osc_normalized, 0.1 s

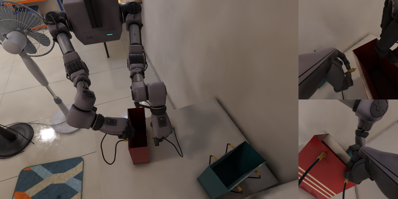R 724 44 971, 26 30 -92, 12 94 33, 1, tips 15 37 124, 21 53 126, 5 53 125, -12 43 55, -28 40 51. L 760 159 949, -2 -8 -100, -100 0 2, 0, tips 16 -34 108, 21 -54 110, 5 -45 63, -12 -43 55, -28 -40 51. Base. Camera 1053 64 1615, -60 15 -78, 26 97 -2

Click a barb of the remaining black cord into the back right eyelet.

[0.000, 0.000, 0.000, 0.000, 0.000, 0.000, 0.99, 0.000, 0.000, 0.000, 0.001, 0.010, -0.003, 0.000, 0.007, -0.002, 0.000, 0.000, 0.000, 0.000, 0.000, 0.000, -0.001, 0.004, -0.002, 0.000, 0.000, 0.000, 1.00, 0.000, 0.007, -0.003, 0.000, 0.000, 0.000, 0.000, 0.000, 0.000, 0.000, 0.000, 0.000, 0.000, 0.000, 0.000, 0.000, 0.000, 0.000]
